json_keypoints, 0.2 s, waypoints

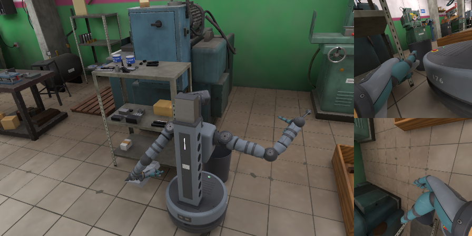R 370 -496 668, 69 70 -19, 25 -47 -85, 96, tips 15 -12 123, 21 106 124, 4 106 125, -13 107 122, -28 104 102. L 14 303 216, 30 -58 -76, -81 26 -53, 0, tips 65 -96 78, 22 -46 82, 5 -45 79, -11 -41 74, -29 -47 75. Camera -1166 -480 1510, 78 40 -48, 42 -90 -6
{"right": {"points": [287.3, -580.0, 690.3, 355.2, -468.5, 717.0, 384.0, -522.8, 618.6], "thumb": [14.9, -12.0, 123.1], "index": [21.1, 105.6, 124.2], "middle": [3.9, 106.3, 125.3], "ring": [-12.5, 106.7, 121.6], "little": [-28.2, 104.4, 102.2]}, "left": {"points": [-21.9, 373.3, 306.4, 6.2, 306.0, 210.5, 22.4, 300.8, 221.0], "thumb": [64.7, -96.0, 78.4], "index": [21.6, -45.7, 81.8], "middle": [5.0, -45.3, 78.5], "ring": [-11.2, -41.4, 73.6], "little": [-28.9, -46.9, 75.3]}}

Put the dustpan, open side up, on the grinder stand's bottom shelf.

{"right": {"points": [287.3, -580.1, 689.7, 355.2, -468.6, 716.3, 383.9, -522.9, 618.0]}, "left": {"points": [-2.9, 382.5, 308.8, 26.8, 319.5, 210.6, 43.0, 314.1, 220.9], "thumb": [64.4, -95.0, 79.8], "index": [21.7, -46.0, 79.9], "middle": [5.0, -46.2, 76.9], "ring": [-11.3, -42.4, 72.5], "little": [-28.9, -46.8, 75.3]}}
